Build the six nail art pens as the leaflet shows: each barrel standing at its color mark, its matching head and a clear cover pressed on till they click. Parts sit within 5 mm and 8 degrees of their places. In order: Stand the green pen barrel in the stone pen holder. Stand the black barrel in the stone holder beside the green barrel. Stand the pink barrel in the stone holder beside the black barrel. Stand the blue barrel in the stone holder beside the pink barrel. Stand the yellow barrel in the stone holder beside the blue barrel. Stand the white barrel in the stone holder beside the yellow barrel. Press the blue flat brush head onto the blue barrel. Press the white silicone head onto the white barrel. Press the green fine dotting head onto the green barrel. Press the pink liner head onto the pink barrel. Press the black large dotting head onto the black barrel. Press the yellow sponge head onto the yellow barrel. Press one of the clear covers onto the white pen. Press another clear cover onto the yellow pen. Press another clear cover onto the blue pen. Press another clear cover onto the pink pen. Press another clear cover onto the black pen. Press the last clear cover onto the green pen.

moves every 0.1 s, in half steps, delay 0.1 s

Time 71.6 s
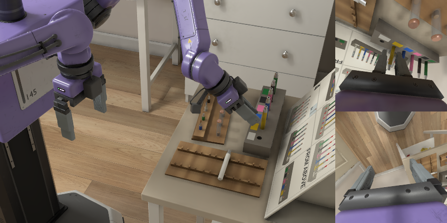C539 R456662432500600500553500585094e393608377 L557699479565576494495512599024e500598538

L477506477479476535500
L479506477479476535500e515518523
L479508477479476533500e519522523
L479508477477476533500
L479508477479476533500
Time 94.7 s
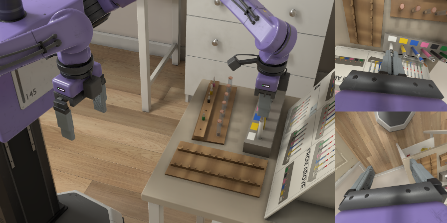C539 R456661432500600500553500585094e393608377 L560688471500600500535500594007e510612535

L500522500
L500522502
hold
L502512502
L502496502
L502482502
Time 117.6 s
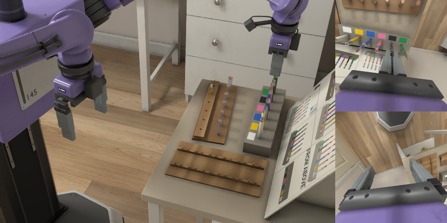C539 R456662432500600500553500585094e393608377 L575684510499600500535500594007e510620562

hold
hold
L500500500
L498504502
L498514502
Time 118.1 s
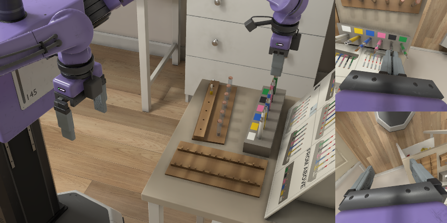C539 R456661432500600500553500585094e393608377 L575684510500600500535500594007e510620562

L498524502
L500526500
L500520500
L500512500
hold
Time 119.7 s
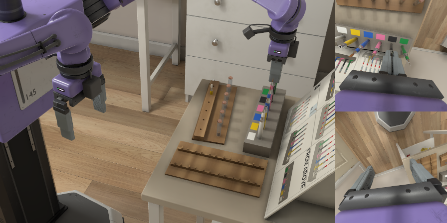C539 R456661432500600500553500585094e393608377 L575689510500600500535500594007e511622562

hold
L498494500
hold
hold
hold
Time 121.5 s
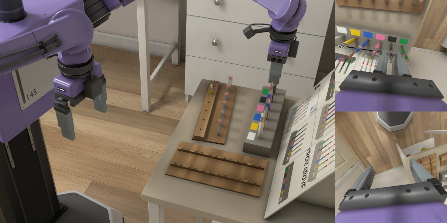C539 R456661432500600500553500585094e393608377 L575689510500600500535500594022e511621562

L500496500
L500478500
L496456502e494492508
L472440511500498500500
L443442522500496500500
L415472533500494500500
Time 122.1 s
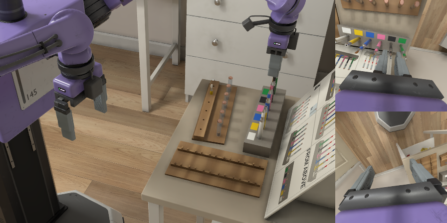C539 R456661432500600500553500585094e393608377 L573682511500600500535500594022e509620564

L399510541500492500500
L392544542e457542599
L395562540500494502500e459560593
L399572539500494502500e461580585
L401576537500492502500e459600579
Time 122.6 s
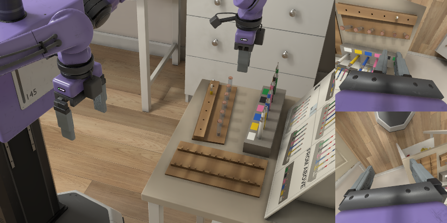C539 R456661432500600500553500585094e393608377 L552686520501600500530500595022e500624584

L403582535500492502500e458622571
L411580531
L437558520502496502500
L468530509
hold
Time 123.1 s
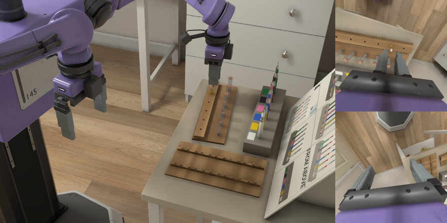C539 R456661432500600500553500585094e393608377 L534702526500600500526500597022e490649598

hold
L498500500
hold
L500504502
L500530500
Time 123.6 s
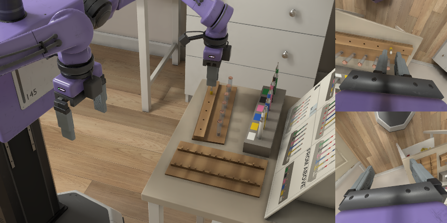C539 R456661432500600500553500585094e393608377 L533702526500600500526500597022e491649598

L500556500
L500562500
L500546502
L500522500
hold
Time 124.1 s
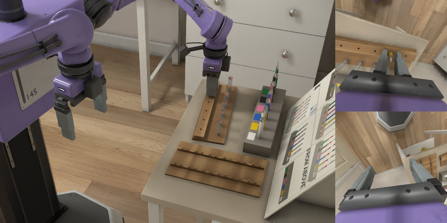C539 R456661432500600500553500585094e393608377 L534712527500600501526500597022e491649598

hold
L500500500498500500478
hold
hold
hold
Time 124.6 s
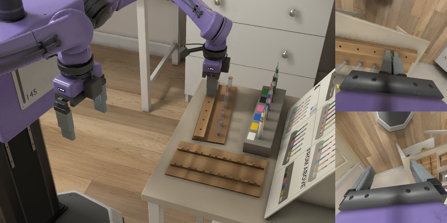C539 R456661432500600500553500585094e393608377 L533712526500600500526501597007e490650598

L500496500
L500480500
L502460496
L511436474500502500500
L522420449502504500500e544392455
L535414425502506500500e554366432
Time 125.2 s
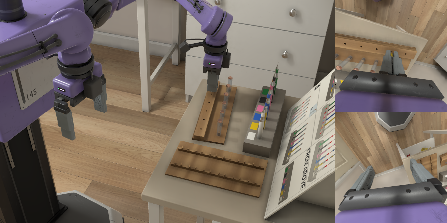C539 R456661432500600500553500585094e393608377 L534707526500600499526501597007e491648598

L539418411500506500500
L543424407498506500500
L547428406498504500500
L551434404498506500500
L557440402e534446393
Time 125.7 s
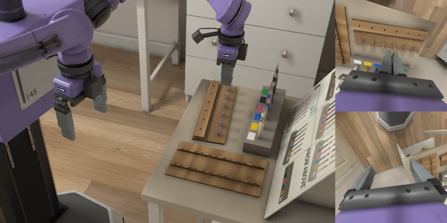C539 R456661432500600500553500585094e393608377 L542689508500600501529499596007e502622580

L565452400498506498500e534466389
L571468402498506498500e534484387
L581496413498506498500e534502387
L583520427498506500500e533522397
L562526454
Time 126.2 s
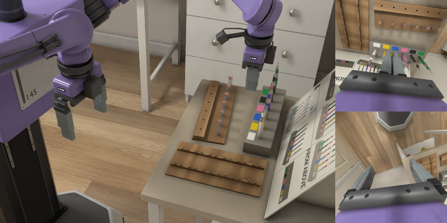C539 R456661432500600500553500585094e393608377 L556680487499600501534500594007e509614555

L533518479
hold
hold
hold
hold
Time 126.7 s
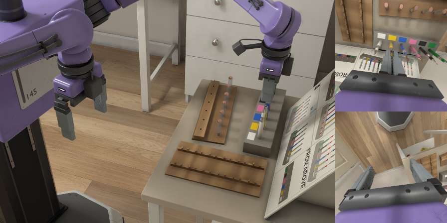C539 R456661432500600500553500585094e393607377 L564683481500600500535500594007e512617546

hold
L502500500
L502500502
hold
hold
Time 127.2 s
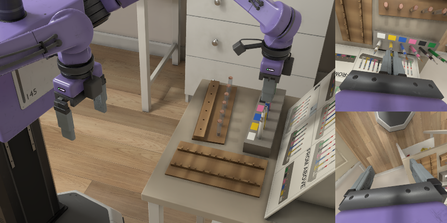C539 R456661432500600500553500585094e393607377 L564683481500600500535500594007e512617546

hold
L500510498
L500520498
L500528498
L502524500500500498500
L500516500
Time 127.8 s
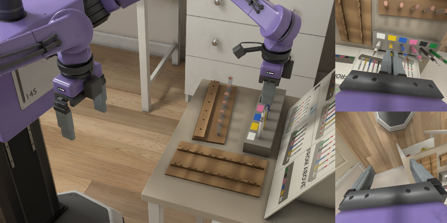C539 R456661432500600500553500585094e393607377 L564686481499600500535500594007e513618546

hold
hold
hold
hold
L502512500
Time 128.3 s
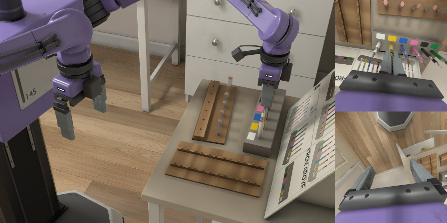C539 R456661432500600500553500585094e393607377 L564688481501600500535500594007e513618546

L502518500
L502522502
L502524502
hold
L502512500
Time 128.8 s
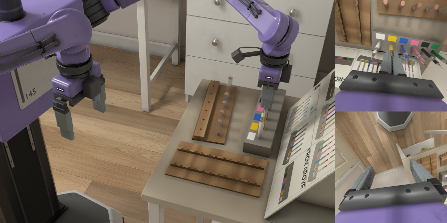C539 R455661432500600500553500585094e393607377 L564689481501600500535500594007e513619546

L500498502
L500484502
L500482500
L500484500
hold
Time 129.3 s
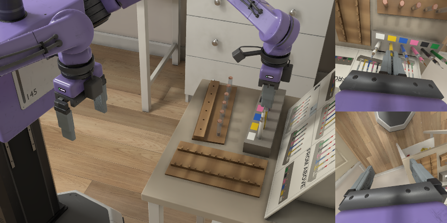C539 R456661432500600500553500585094e393607377 L564687481500600500535500594007e513618546

hold
hold
L502508500
L500514500
L500516500
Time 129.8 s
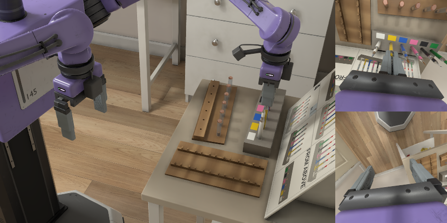C539 R456661432500600500553500585094e393607377 L564687481500600500535500594007e513618545

L500512500500500500519
L500506500e502508502
Le502508502
hold
L500496500
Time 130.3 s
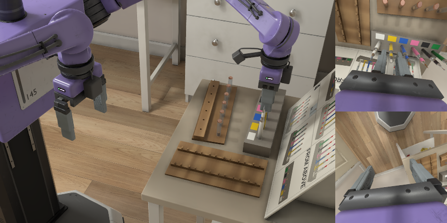C539 R456661432500600500553500585094e393608377 L564689481500600500535500594026e513619546

L500478500
L496454502
L474424509500496500500
L447414516500494500500
L430462512500492500500e478470547
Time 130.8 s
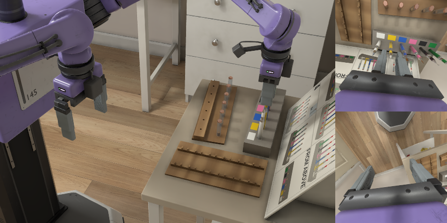C539 R456661432500600500553500585094e393608377 L564683481500600500535500594026e512616547

L422528503500492500500e491494540
L418586497502492502500e501512530
L416606497500492502500e503516524
L410606499500492502500e503516520
L410598503500492502500e503514516
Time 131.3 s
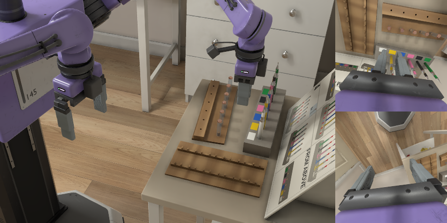C539 R456661432500600500553500585094e393608377 L547688482501600500529500596026e509614555

L432566504e504510510
L466534503
hold
hold
hold
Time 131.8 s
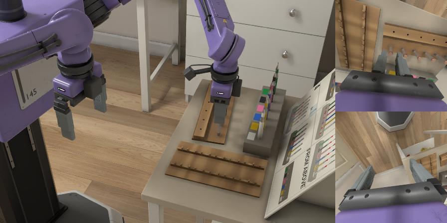C539 R456661432500600500553500585094e393607377 L535701483500600500525500597026e510616557

hold
hold
L498500500
L498498500
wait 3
L495474480
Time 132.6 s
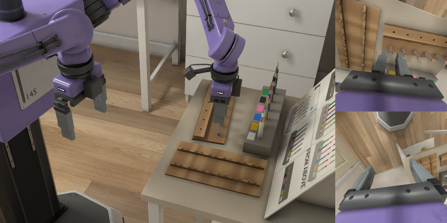C539 R456661432500600500553500585094e393607377 L535701483500600500526500597026e510616557

L489458460
L486478443
L484520443
L489538460500500500500
hold
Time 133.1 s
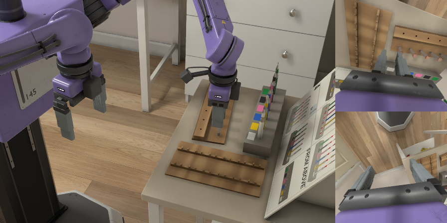C539 R456661432500600500553500585094e393607377 L532700473500600501526499597026e510613547

hold
hold
hold
L503498518e499506524
L511496538e498510544
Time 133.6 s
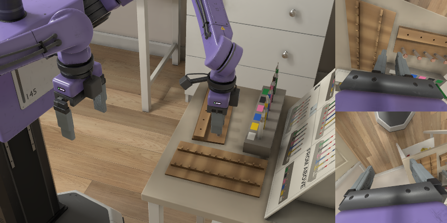C539 R456661432500600500553500585094e393607377 L532701473500600500526500597026e510614547

L514498557
L514500559
L509504540
hold
hold
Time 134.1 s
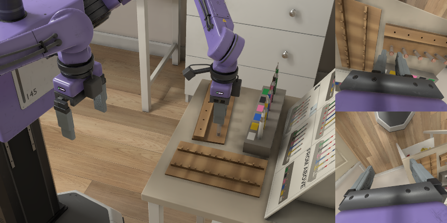C539 R456661432500600500553500585094e393608377 L535701482500600500525500597026e510615556

L500500500
hold
hold
hold
L500522500
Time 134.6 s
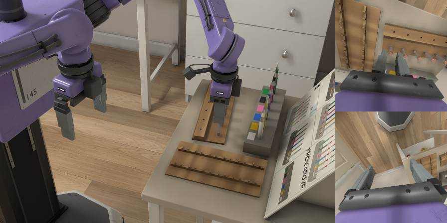C539 R456661432500600500553500585094e393608377 L535701483500600500526500597026e510616557

L500542500
L502550502
L502540500
hold
L498508500
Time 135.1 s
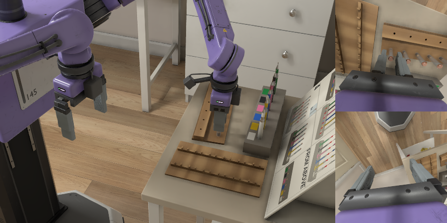C539 R456661432500600500553500585094e393608377 L535708483500600500526500597026e511618555

hold
L500500500500500498474
hold
L500500500
hold
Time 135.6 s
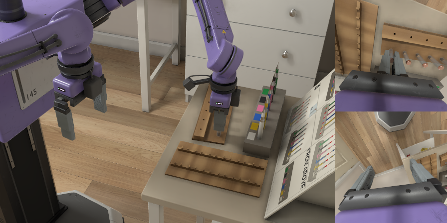C539 R456661432500600500553500585094e393608377 L535709483501600500525500597012e511618555

L500496500
L500480500e498500510
L502460500498500502500
L512432494496502502500
L524412489492504504500
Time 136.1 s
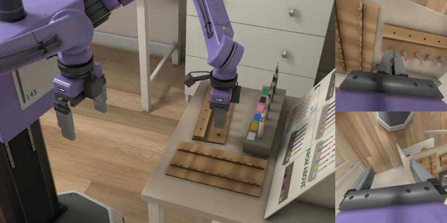C539 R456661432500600500553500585094e393608377 L535705483500600500526500597012e511618556

L539400481490506504500
L549400480488508504500e494490504
L557404478488508504500e498494494
L561408476488506504500e503496484
L567412474488506504500
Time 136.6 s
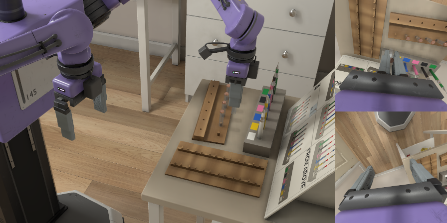C539 R456661432500600500553500585094e393608377 L544684479497600492530509595012e509614558

L569420472488506504500
L571448472488506504500
L567478474488506504500
L549500482
L526504491494502500500
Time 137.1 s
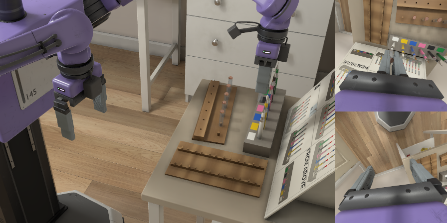C539 R456661432500600500553500585094e393607377 L559672473493598483534518592012e511614549

hold
hold
hold
L500512500
L500526500
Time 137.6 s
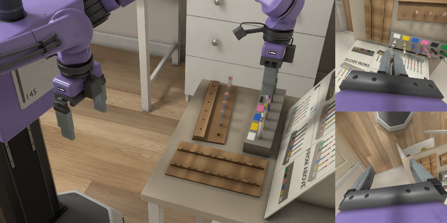C539 R456661432500600500553500585094e393607377 L561672472494598481534520592012e511616548

L500536500
L500536502
L502532502e506516504
L500526502e506514504
L500518502e504512504
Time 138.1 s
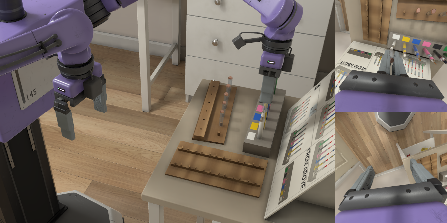C539 R456661432500600500553500585094e393608377 L561679473493598481534520592012e512617548

hold
hold
hold
L498508494514500494500
L496518490526500491500
L494524488532500487500
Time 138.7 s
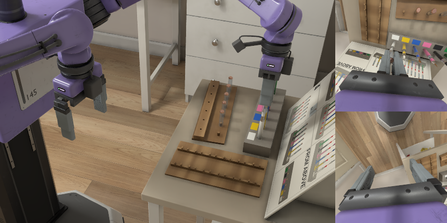C539 R456661432500600500553500585094e393608377 L561681473494598483534518592012e513619548

L496524490526500489500
L498522496516500493500
L500520500
L500516502
L500514502
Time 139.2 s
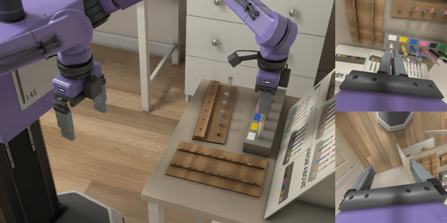C539 R456661432500600500553500585094e393608377 L560685471501600500535500594012e512616538

L502498500
L502484500
L502482500
hold
L498492500
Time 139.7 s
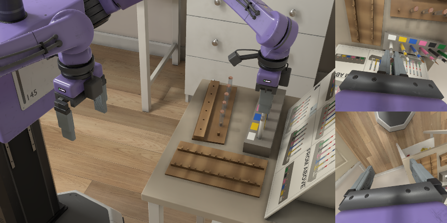C539 R456662432500600500553500585094e393608377 L561684471500600500535500594012e512616538

hold
hold
hold
hold
L500508500
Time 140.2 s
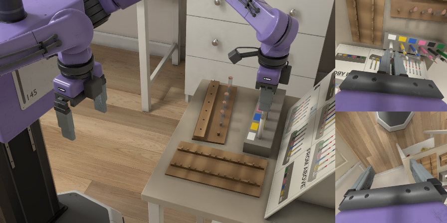C539 R456661432500600500553500585094e393608377 L561683471500600500535500594012e511615538

L500516500
L500518500e506512504
L500510500500500500514
hold
hold
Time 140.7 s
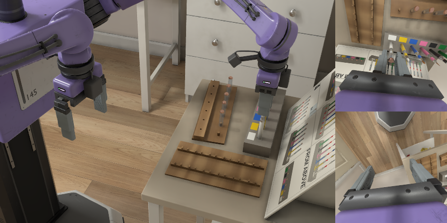C539 R456661432500600500553500585094e393608377 L561685471500600500535500594026e512617538

hold
L500498500
L500480500
L492460504
L459452517500498500500
L421464535500494500500
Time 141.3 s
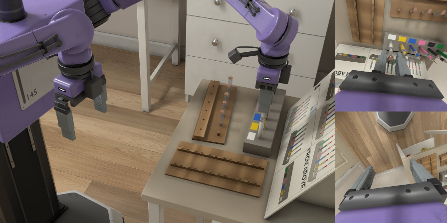C539 R456661432500600500553500585094e393608377 L559680472501600500535500594026e511614540

L400492555500492500500e475470595
L402522567500492502500e479488601
L428562572500492502500e491514588
L454592568500492502500e498530572
L468610565502492502500e504542560
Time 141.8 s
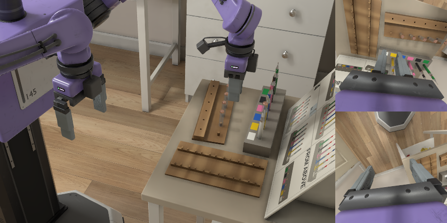C539 R456661432500600500553500585094e393608377 L542684483501600499530500595026e507611556

L472606559500492502500
L477574541
L487538522
hold
hold
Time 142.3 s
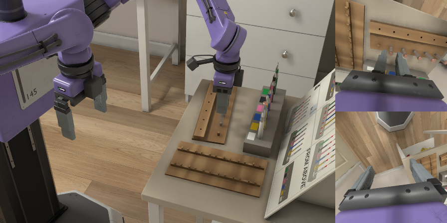C539 R456661432500600500553500585094e393608377 L537701493500600499526501597026e508618566

hold
L500522500
L500542500
L500550500502500500500
L500538498
